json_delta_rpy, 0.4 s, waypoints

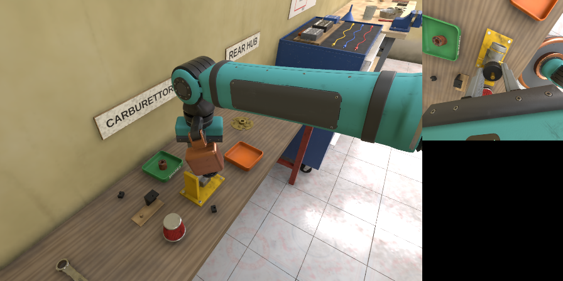R 518 334 123, 0 0 -100, -28 -96 0, 35. Camera 72 421 563, 74 -19 -64, -26 -97 -1

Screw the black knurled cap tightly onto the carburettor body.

{"arm": {"position": {"x": -0.2, "y": -0.8, "z": -0.8}, "rotation": {"roll": 0.0, "pitch": 0.0, "yaw": -56.3}, "grip": 0.00}}
